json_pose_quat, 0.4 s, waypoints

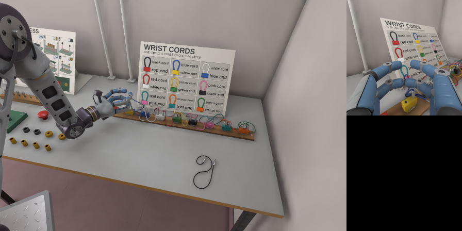R 779 428 106, 95 30 1, 30 -95 1, 15, tips 18 -11 141, 18 20 144, -18 8 130, -18 -8 131. Camera 601 -259 622, 38 63 -67, 87 -49 3
{"arm": {"position": [0.779, 0.428, 0.106], "rotation": [0.107, -0.696, -0.110, -0.701], "gripper": 0.015, "thumb": [0.018, -0.011, 0.141], "index": [0.018, 0.020, 0.144], "middle": [-0.018, 0.008, 0.130], "ring": [-0.018, -0.008, 0.131]}}

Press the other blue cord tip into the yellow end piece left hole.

{"arm": {"position": [0.777, 0.425, 0.102], "rotation": [0.108, -0.699, -0.115, -0.697], "middle": [-0.018, -0.018, 0.110], "ring": [-0.018, 0.018, 0.110]}}
